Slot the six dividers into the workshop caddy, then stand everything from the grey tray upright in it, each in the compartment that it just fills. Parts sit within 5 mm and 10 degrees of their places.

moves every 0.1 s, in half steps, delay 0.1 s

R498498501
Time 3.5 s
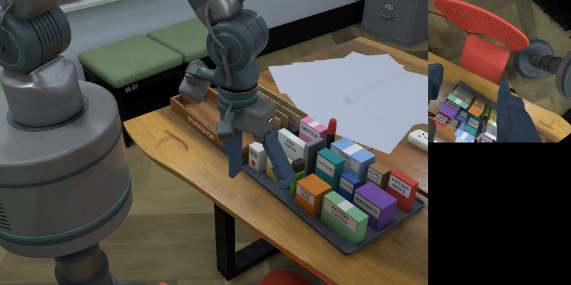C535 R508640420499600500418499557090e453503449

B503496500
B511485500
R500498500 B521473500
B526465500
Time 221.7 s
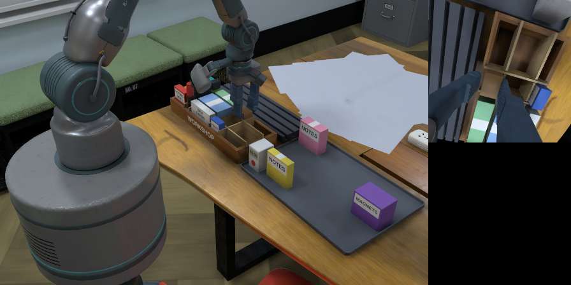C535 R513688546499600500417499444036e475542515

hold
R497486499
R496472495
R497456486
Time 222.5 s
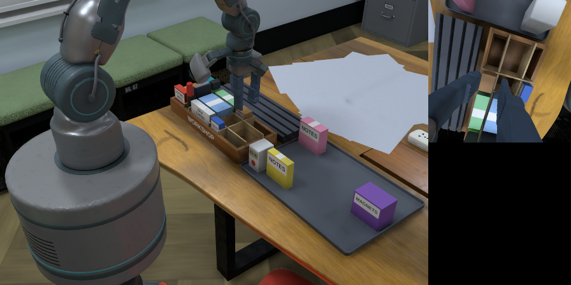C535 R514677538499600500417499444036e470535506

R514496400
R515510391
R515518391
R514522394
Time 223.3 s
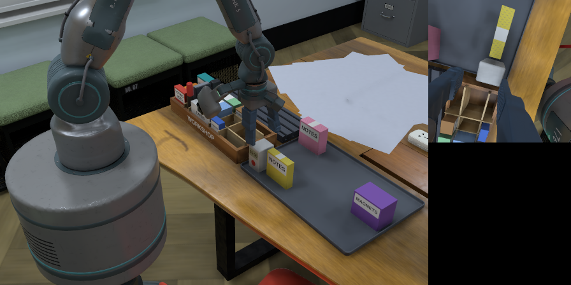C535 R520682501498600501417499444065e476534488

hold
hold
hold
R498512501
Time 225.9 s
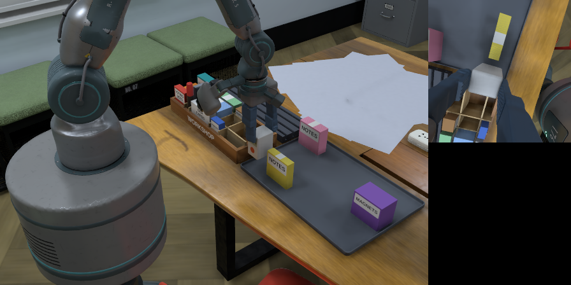C535 R519674504499600500417499444052e467529488

R457450578
R450468594
R445486602
R444500600
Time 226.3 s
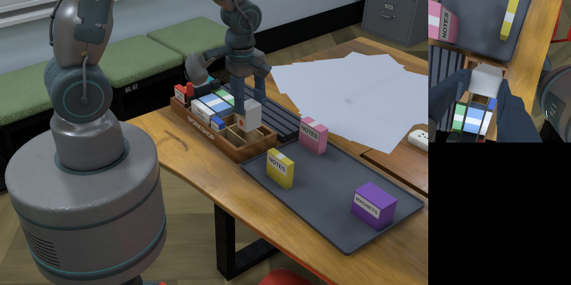C535 R510665520500600499417499444052e457526493

R451516585
R464530566
R478538540
R488536519
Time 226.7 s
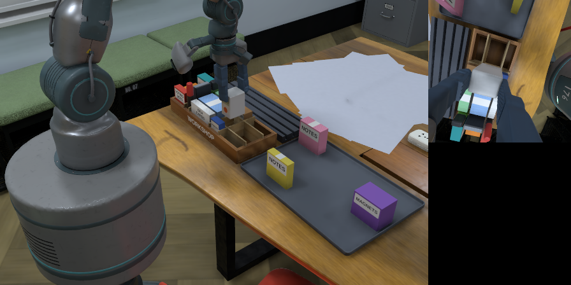C535 R502669536500600499417499444052e458528501

R496522506
R498508501
R499500498500500500500
hold
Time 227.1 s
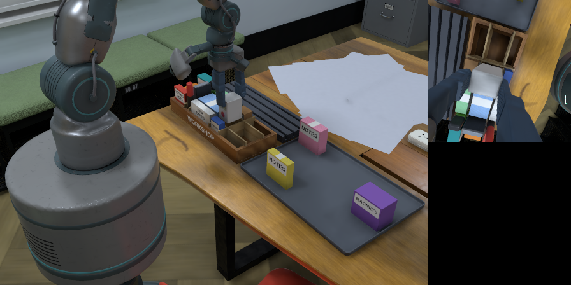C535 R501673538499600500417499444052e460530503

R497498499
R497500499
R497504499
R497508499
R497510499
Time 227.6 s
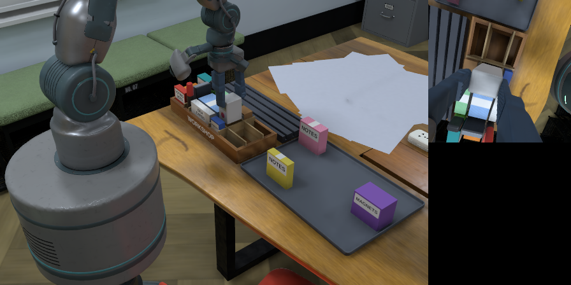C535 R501674538499600499417499444052e461530504

R497510499
R497510499
R497510499
R497510499
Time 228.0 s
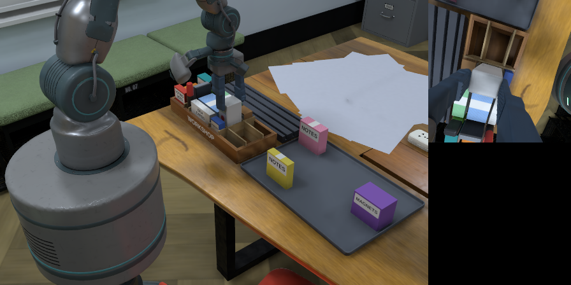C535 R501676538499600499417499444052e462531505

R500508500
R500508500
R500508500
R497510499
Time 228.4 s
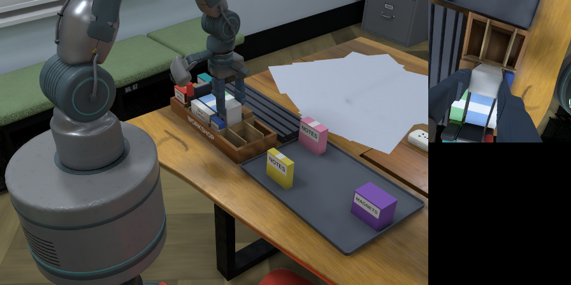C535 R501678538499600499417499444052e464532506

R497508499
R497508499
R499508498
R499508498
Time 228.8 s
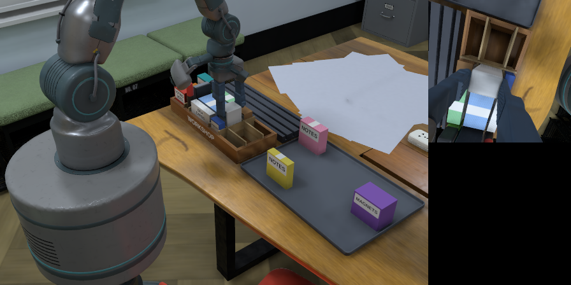C535 R501681538499600499417499444052e466534508

R497508499
R498508501
R498508501
hold
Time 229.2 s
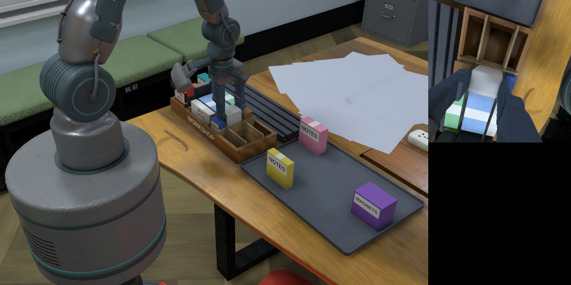C535 R501683538499600499417499444052e467534509

hold
hold
R497498499500500500510
R499498498500500500506
hold
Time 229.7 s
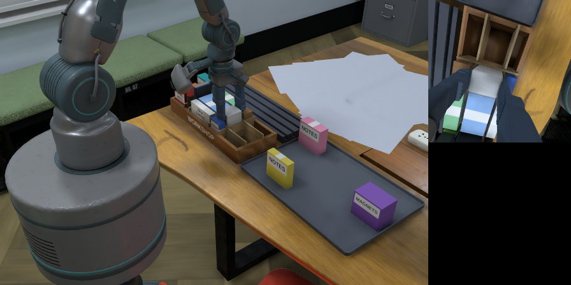C535 R501684538499600499417499444052e467535509

hold
hold
hold
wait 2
R496484499
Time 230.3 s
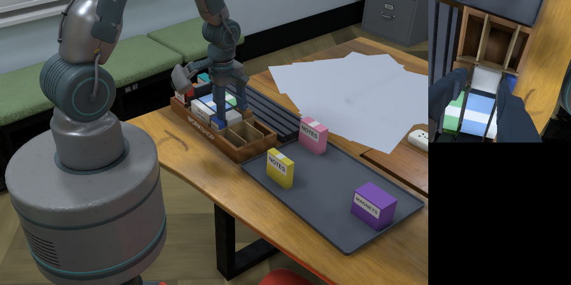C535 R501684538499600499417499444058e467535509

R495472498
R498460494
R505462490
R522472473
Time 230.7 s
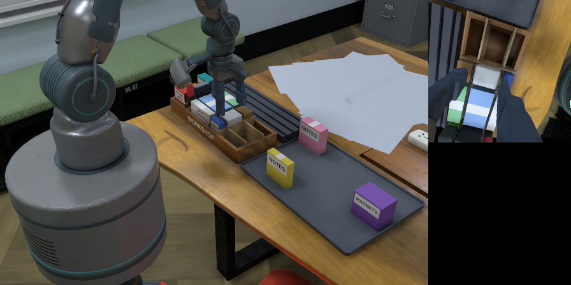C535 R501677537499600500417499444058e463532505

R541486454500500500507
R559496433
R571500418
R575502412
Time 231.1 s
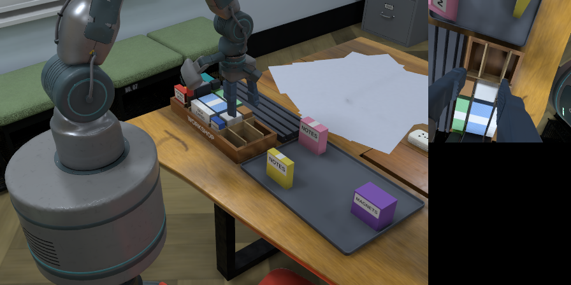C535 R512676525498600500417499444065e468532499

R577502412
R575504412
R577504412
R575504412
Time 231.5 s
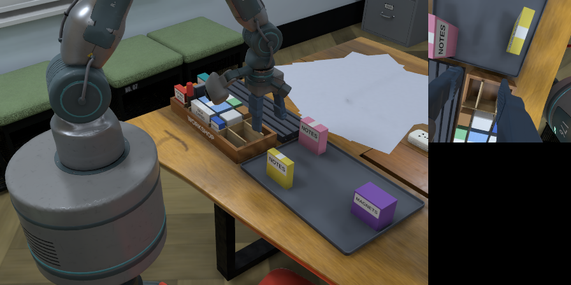C535 R526677510498600501418499443065e475534492

R575504412
R575502412
R578502414
R576502414
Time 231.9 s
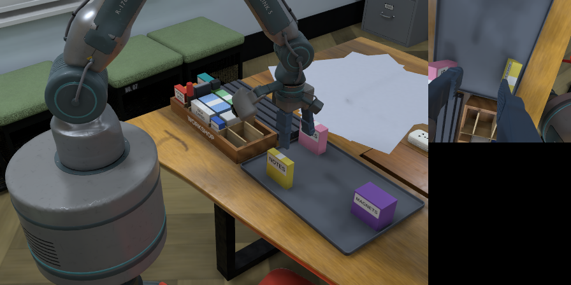C535 R542678492498600501417499444065e484538484

R576504414
R575502412
R575504412
R576504414
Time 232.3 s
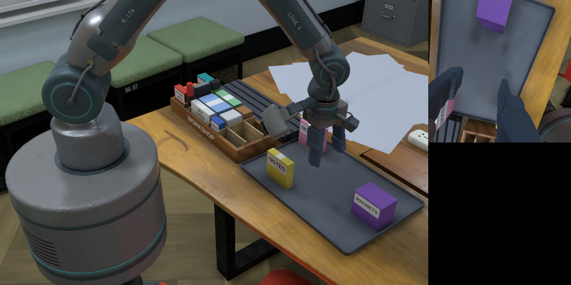C535 R560679472498600501417499444065e495546473

R576504414
R576506414
R571508418
R554510437
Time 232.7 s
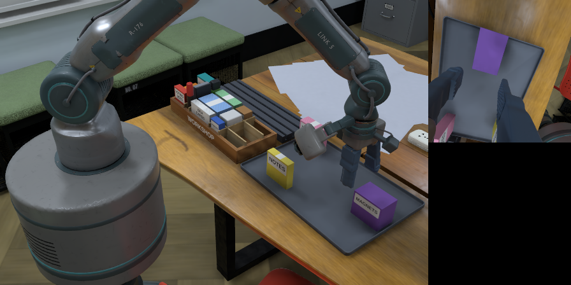C535 R574681457498600501417499444065e501553466

R535508460
R515504482
hold
hold
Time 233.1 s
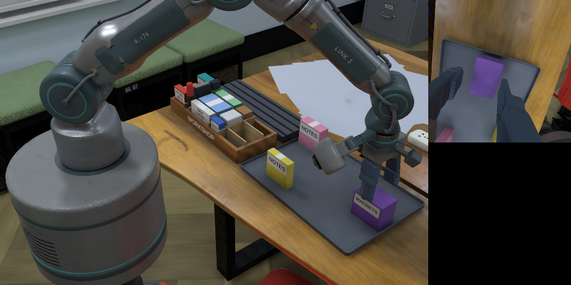C535 R581683450498600500418499444065e506560461

hold
R498510501
R498524501
R500528500
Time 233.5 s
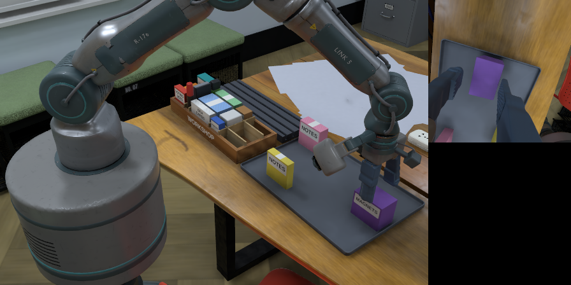C535 R581684450499600500417499444065e506561461

R501520502
R501510502
hold
hold
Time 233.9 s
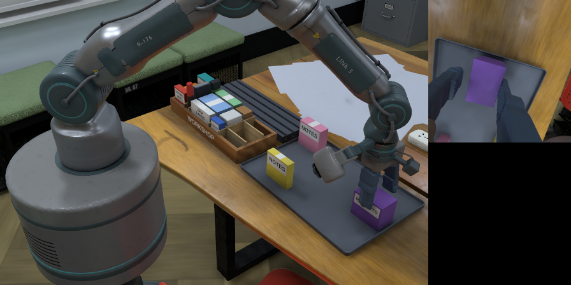C535 R581689450498600500417499444065e509564461

R497496499502500499485
hold
hold
R498498501500500500496
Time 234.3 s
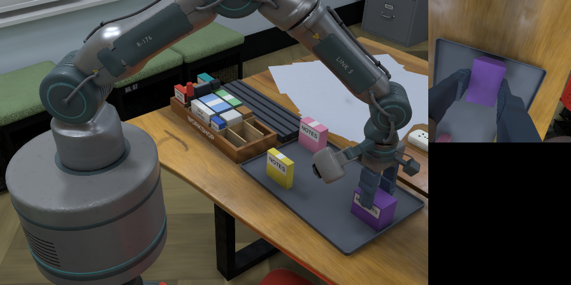C535 R581689450499600501417499444052e509564461

hold
hold
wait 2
R496480501
R493462505
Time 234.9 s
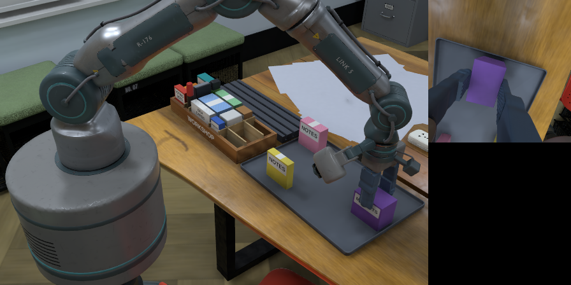C535 R581688450498600501417499444052e508563461

R482436515
R469424526
R454422546
R441434561500500500500
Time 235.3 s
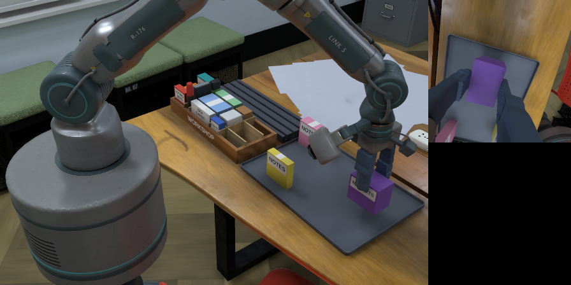C535 R576675456499600501417499444052e501553465

R430450571
R425462575
R421474578
R420482581
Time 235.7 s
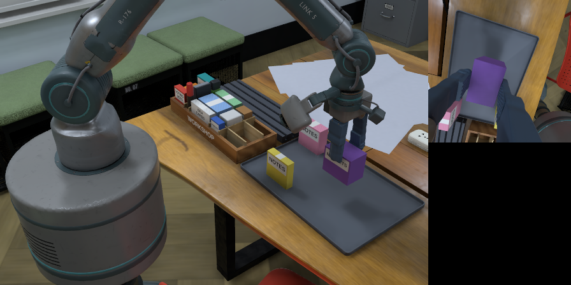C535 R564667468499600500417499444052e491543470

R421486583
R421488583
R420488581
R418488581
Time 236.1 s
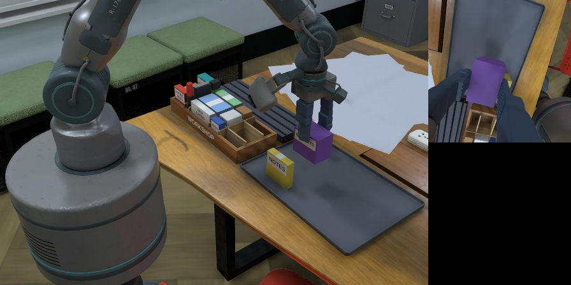C535 R548665485499600500417499444052e481535478

R420488581
R421490583
R421494583
R419496583
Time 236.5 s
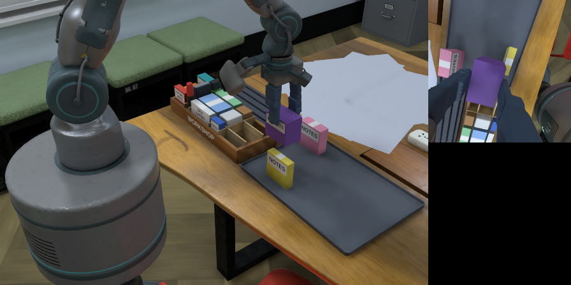C535 R530664504499600500417499444052e468529486

R420504581
R424512579
R435524567
R449532554
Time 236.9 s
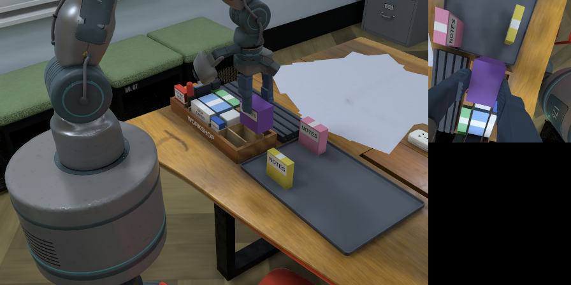C535 R515666519499600499417499444052e462527492

R467536533
R483534517
R493520505
hold
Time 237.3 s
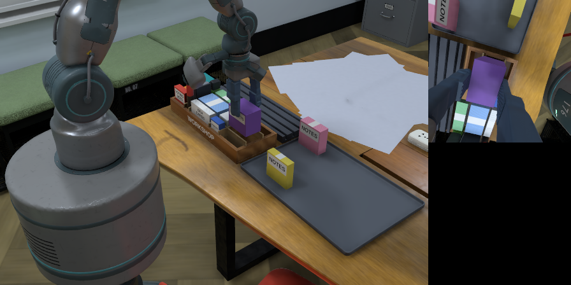C535 R511673524499600500417499444052e465530497

R497496499500500500500
hold
hold
R500500500
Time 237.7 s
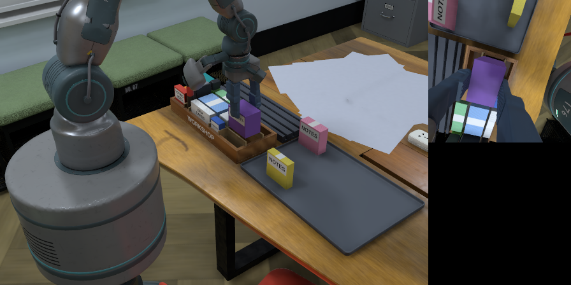C535 R511673524498600500417499444052e465530497

R501502497
R501506497
R499506498
R496508501
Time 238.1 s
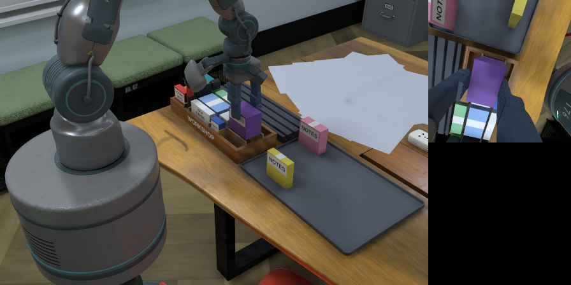C535 R511675523498600500417499444052e466530497

R496508501
R496510501
R496508501
R496508501
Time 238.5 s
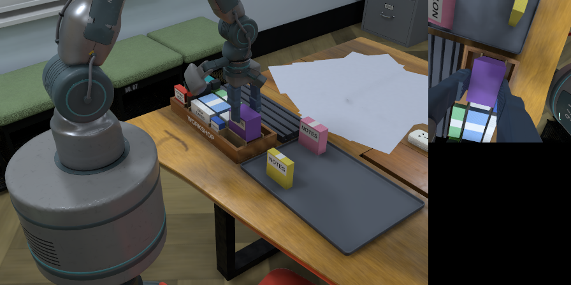C535 R511677524498600500417499444052e468531498

R498508501
R499508498
R499508498
R497508499
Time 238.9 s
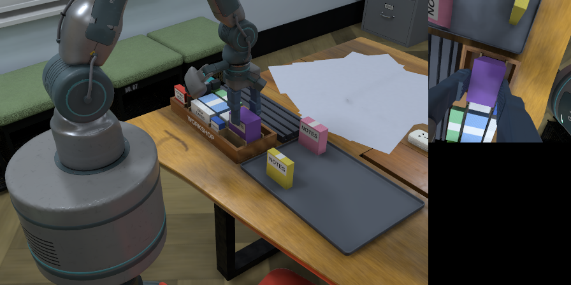C535 R511680524498600500417499444052e470533500

R497508499
R498506501
R498506501
R498508501
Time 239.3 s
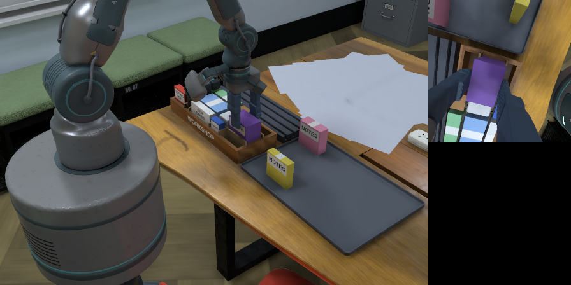C535 R511682524498600500417499444052e471534500

R497508499
R497508499
R497506499
R498506501
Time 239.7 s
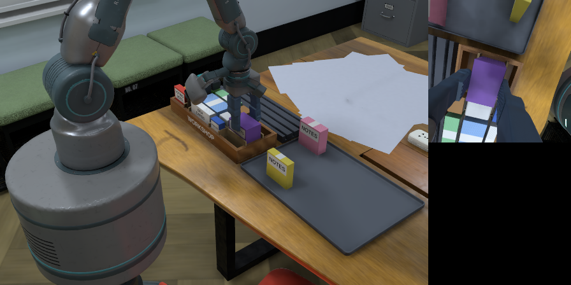C535 R511684524498600500417499444052e473535502

R498508501
R498508501
R497508499
R497506499
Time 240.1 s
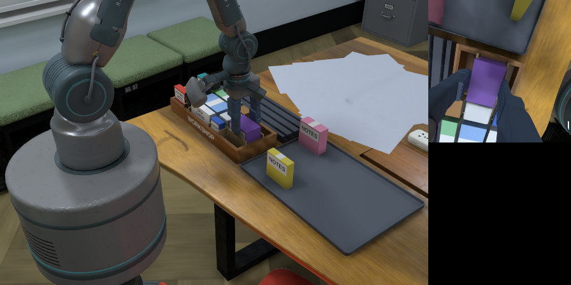C535 R511687524498600500417499444052e475537503

R497506499
R498506501
hold
R498496501
